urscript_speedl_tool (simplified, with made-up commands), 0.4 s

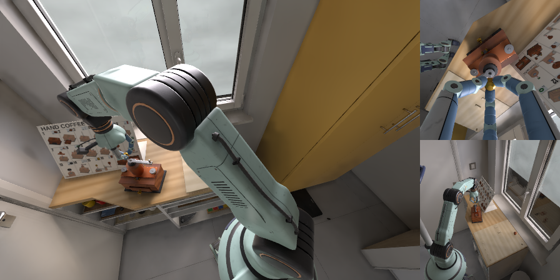R -348 476 330, 1 100 -1, -36 1 93, 11, tips 0 -14 146, 12 7 146, -12 7 146. Base. Camera 733, 0 76 65, 100 0 0

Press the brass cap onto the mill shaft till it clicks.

speedl(in_tool([0.006, -0.004, 0.038, -0.06, -0.04, 0.00]), a=5)
rq_move(255)
set_thumb([0.000, 0.000, 0.000])
set_index([0.003, -0.002, 0.001])
set_middle([0.000, 0.000, 0.000])
set_base([0.000, 0.000, 0.000])
